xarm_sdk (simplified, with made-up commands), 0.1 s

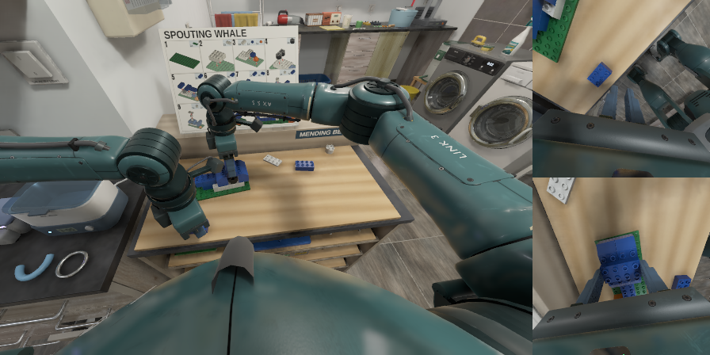R 502 47 91, 0 1 -100, -99 -14 0, 62. L 305 116 94, 1 0 -100, -88 -48 0, 14. Base. Head -7 48. Camera 107 -10 461, 66 -9 -74, -13 -99 0
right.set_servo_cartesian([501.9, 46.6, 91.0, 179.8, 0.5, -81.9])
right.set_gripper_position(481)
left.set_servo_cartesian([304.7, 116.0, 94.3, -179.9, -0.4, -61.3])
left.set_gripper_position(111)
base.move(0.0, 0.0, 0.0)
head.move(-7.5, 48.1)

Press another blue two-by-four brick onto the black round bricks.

right.set_servo_cartesian([502.0, 46.6, 90.9, 179.9, 0.4, -81.9])
right.set_gripper_position(408)
base.move(0.0, -0.1, 0.0)
head.move(-7.4, 48.0)
